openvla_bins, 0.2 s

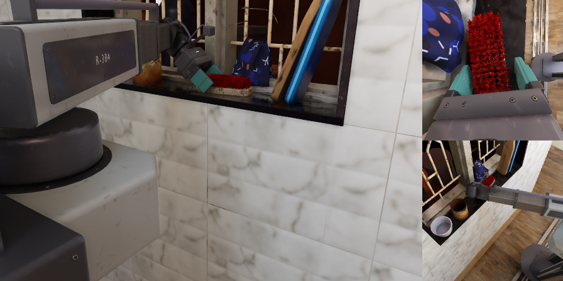R 4 -159 999, 67 74 -4, -39 31 -87, 78. Base. Camera 1425, 1 -94 -33

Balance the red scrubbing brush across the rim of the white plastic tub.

128 128 128 128 127 129 199 128 128 128
